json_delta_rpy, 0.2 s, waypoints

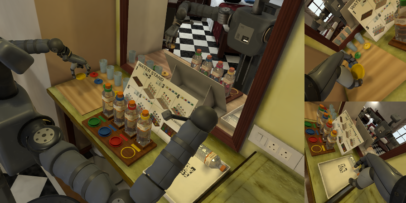R 442 -501 312, 0 0 -100, 82 57 0, 24, tips 15 20 124, 15 74 126, 6 44 74, -10 40 66, -22 39 60. L 509 308 145, 0 0 -100, -96 27 0, 49, tips 15 -13 124, 24 -77 126, 6 -78 125, -10 -41 58, -22 -40 53. Base. Camera -126 -820 966, 59 53 -62, 71 -70 7

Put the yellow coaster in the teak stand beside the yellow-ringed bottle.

{"right": {"position": {"x": 0.0, "y": -0.1, "z": 0.0}, "thumb": {"thumb_x": 0.1, "thumb_y": 0.1, "thumb_z": 0.0}, "index": {"index_x": -0.1, "index_y": -0.2, "index_z": -0.8}, "middle": {"middle_x": 0.0, "middle_y": 0.0, "middle_z": -0.5}, "ring": {"ring_x": -0.1, "ring_y": 0.0, "ring_z": -0.1}, "little": {"little_x": 0.3, "little_y": 0.0, "little_z": 0.1}}, "left": {"position": {"x": -29.1, "y": -40.7, "z": 12.9}, "rotation": {"roll": 0.3, "pitch": 0.4, "yaw": -2.0}, "grip": 0.36, "thumb": {"thumb_x": 1.1, "thumb_y": -13.1, "thumb_z": -1.0}, "index": {"index_x": -0.9, "index_y": 9.1, "index_z": -1.1}, "middle": {"middle_x": 0.0, "middle_y": 4.8, "middle_z": -1.0}, "ring": {"ring_x": 0.0, "ring_y": -1.0, "ring_z": -2.0}, "little": {"little_x": 0.4, "little_y": -0.2, "little_z": -0.2}}, "base": {"forward": -0.1, "left": 0.0, "turn_left": 0.0}}
